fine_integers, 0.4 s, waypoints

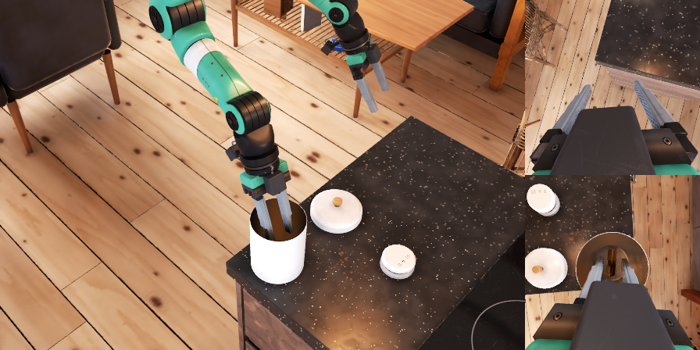R 202 -313 104, 34 -19 -92, -48 -88 0, 32. L 238 200 64, 48 0 -88, 0 -100 0, 80. Base. Camera 483 -981 1013, -30 63 -72, 91 42 0
20214,-31277,10446,28883,-7391,5875,3170,23794,19962,6371,-30437,-1,-7768,8000,0,0,0

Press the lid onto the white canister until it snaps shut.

20326,-26807,17446,29007,-4837,8151,4570,23783,19958,6382,-30439,1,-7773,8000,-27,5,-1
